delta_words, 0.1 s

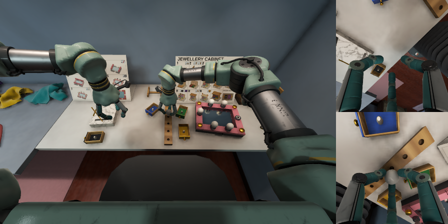R 4 510 428, 0 100 0, 97 0 26, 30, tips 0 -23 147, 20 11 146, -20 11 147. L -231 392 319, 0 100 0, 94 0 -35, 46, tips 0 31 146, 26 -15 146, -27 -15 146. Base. Head 0 50. Camera 1380, 0 77 64, 100 0 0

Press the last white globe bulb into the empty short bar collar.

R right 12 up 59 near 1 tipaway 0 close 15t500503499i495498499m505498499 L right 0 tipaway 0 open 1t500499500i501499500m500500500 B500500500 E499500
